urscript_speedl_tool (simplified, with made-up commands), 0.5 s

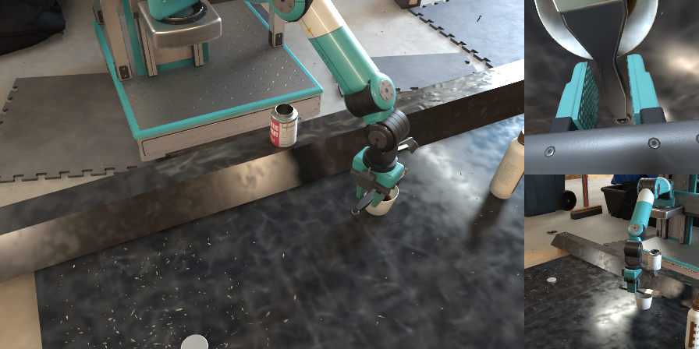R 241 792 703, 0 100 0, 74 0 -68, 29. Camera 957, 0 72 69, 100 0 0

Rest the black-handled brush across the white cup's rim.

speedl(in_tool([0.000, -0.003, 0.011, 0.00, 0.00, 0.00]), a=5)
rq_move(217)
